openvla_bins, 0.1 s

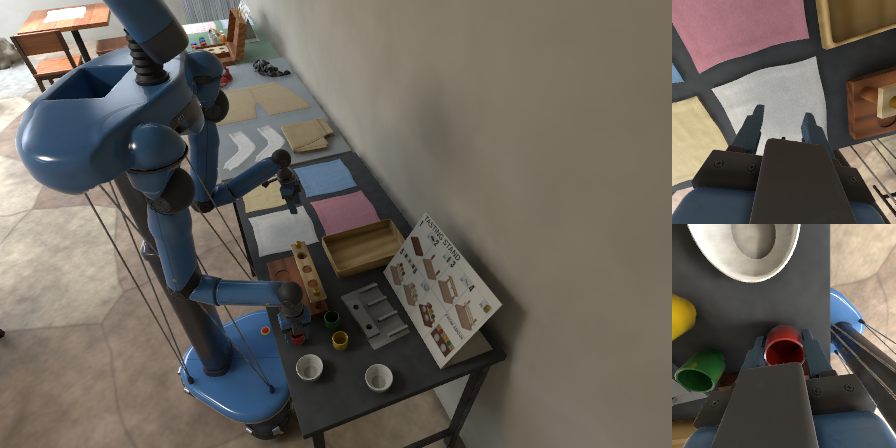R -126 369 1320, 3 73 68, -95 24 -22, 50. L -165 -73 1632, 17 75 64, -13 66 -74, 55. Base. Camera 2015, -3 -73 -68

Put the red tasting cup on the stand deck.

128 125 126 128 128 128 118 128 128 128 128 128 128 150 128 128 128
